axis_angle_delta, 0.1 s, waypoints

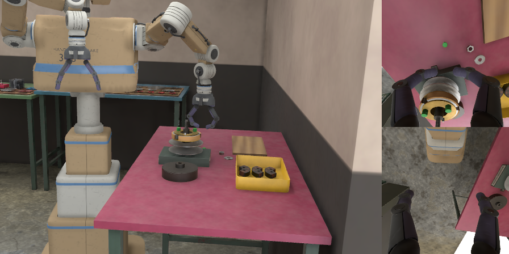R 284 7 280, 0 0 -100, 0 100 0, 126, tips 0 -74 146, 0 74 147. L 200 483 103, 0 0 -100, 43 90 0, 28, tips 0 22 130, 0 -22 131. Base. Camera 1871 270 513, -97 10 -23, 9 100 3

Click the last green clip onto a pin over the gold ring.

right position: 0.0 0.0 0.0
left position: -1.9 0.8 -2.8; rotation: -0.02 -0.02 1.00 8.8; thumb: 0.0 0.0 0.0; index: 0.0 0.0 0.0
base: -0.1 0.0 0.0
